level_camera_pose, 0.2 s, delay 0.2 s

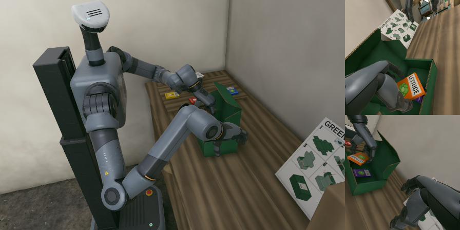R 161 590 637, 14 98 11, 77 -18 62, 78, tips 17 -1 124, 28 94 125, 6 94 125, -17 95 121. L 116 657 921, 0 100 1, -87 -1 49, 36, tips 17 -9 124, 26 -78 125, 6 -45 65, -13 -42 58. Base. Camera 1613, -4 57 82, 100 6 0
R540648409514598511577482562078t500500500i500500500m500500500r500500500 L529664480500600501413499549036t500500500i500500500m500500500r500500500 B500500500

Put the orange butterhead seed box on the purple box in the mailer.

Ri500499500 L535665477500600500413500548021t501493500i500506499
